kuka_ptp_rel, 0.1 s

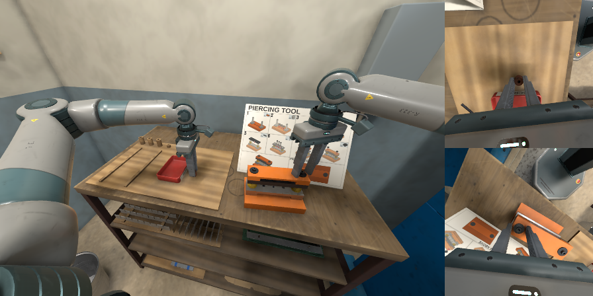R joints 105 25 -86 101 -74 98 -139, 563 -74 135, 0 0 -100, -59 81 0, 39. L joints 108 58 -103 117 -81 88 -18, 527 320 36, 0 0 -100, -97 -25 0, 23. Torso joints 578. Base. Head 22 33. Camera 138 36 463, 77 30 -55, 37 -93 0

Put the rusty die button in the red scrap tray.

R: GRIP(0.0)
L: GRIP(0.3)
